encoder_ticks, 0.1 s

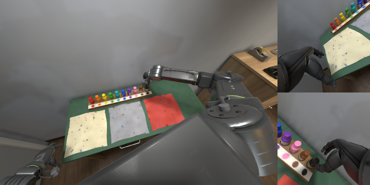R joints 38 62 -60 104 32 -56 59, 522 -318 934, 0 0 -100, 99 -15 0, 40, tips 13 13 105, 20 66 105, 5 65 106, -8 34 55, -18 33 50. L joints -39 46 7 140 21 -61 31, 319 285 937, 0 0 -100, -100 5 0, 81, tips 13 8 104, 20 -86 105, 5 -87 105, -9 -33 55, -18 -33 50. Torso joints 841. Base. Head -28 55. Camera 116 -34 1501, 51 -27 -82, -47 -88 0
2482,2755,1368,3231,2415,1411,2721,40,13,13,105,20,66,105,5,65,106,-8,34,55,-18,33,50,1605,2569,2127,3645,2288,1353,2400,81,13,8,104,20,-86,105,5,-87,105,-9,-33,55,-18,-33,50,841,0,0,2048,1729,2673

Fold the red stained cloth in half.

2490,2781,1353,3249,2473,1476,2609,41,13,13,105,20,66,105,5,66,106,-8,34,55,-18,33,50,1630,2632,2105,3621,2361,1407,2337,79,13,6,105,20,-86,106,5,-86,105,-9,-33,55,-18,-33,51,841,0,0,2048,1728,2673
